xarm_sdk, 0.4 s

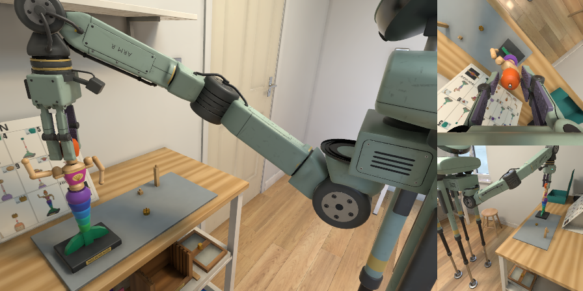R 725 308 283, 0 0 -100, -61 79 0, 44. Base. Camera 214 548 498, 48 -79 -39, -84 -54 5
arm.set_servo_cartesian([725.2, 308.1, 282.8, 180.0, 0.1, -142.4])
arm.set_gripper_position(308)
base.move(0.0, 0.0, 0.0)

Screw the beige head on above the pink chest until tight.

arm.set_servo_cartesian([725.0, 308.2, 282.8, 180.0, 0.0, -137.3])
base.move(-0.1, 0.1, 0.0)
